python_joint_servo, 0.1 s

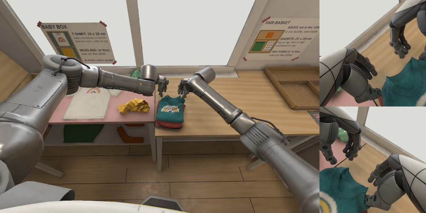R joints 46 18 -44 74 39 -62 33, 737 -33 958, -16 17 -97, 94 33 -10, 30, tips 15 27 134, 25 73 136, 6 74 135, -12 74 131. L joints 69 37 -95 83 42 -39 81, 741 85 958, -8 -13 -99, -99 16 6, 30, tips 15 -27 135, 24 -74 135, 7 -74 135, -12 -74 131. Torso joints 903. Base. Head 9 52. Camera 133 12 1595, 61 9 -79, 15 -99 0
right.servo_j([0.803, 0.322, -0.773, 1.296, 0.677, -1.084, 0.582])
right.gripper.move(0.030)
right.move_thumb(0.015, 0.027, 0.134)
right.move_index(0.025, 0.073, 0.136)
right.move_middle(0.006, 0.074, 0.135)
right.move_ring(-0.012, 0.074, 0.131)
left.servo_j([1.200, 0.652, -1.661, 1.440, 0.740, -0.685, 1.420])
left.gripper.move(0.030)
left.move_thumb(0.015, -0.027, 0.135)
left.move_index(0.024, -0.074, 0.135)
left.move_middle(0.007, -0.074, 0.135)
left.move_ring(-0.012, -0.074, 0.131)
torso.move(0.903)
base.move(0.000, 0.000, 0.000)
head.move(0.150, 0.900)

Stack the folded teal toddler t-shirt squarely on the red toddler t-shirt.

right.servo_j([0.806, 0.326, -0.769, 1.308, 0.674, -1.091, 0.586])
right.move_middle(0.007, 0.074, 0.135)
right.move_ring(-0.012, 0.075, 0.131)
left.servo_j([1.202, 0.660, -1.652, 1.449, 0.729, -0.689, 1.426])
left.move_thumb(0.014, -0.027, 0.135)
left.move_index(0.024, -0.075, 0.135)
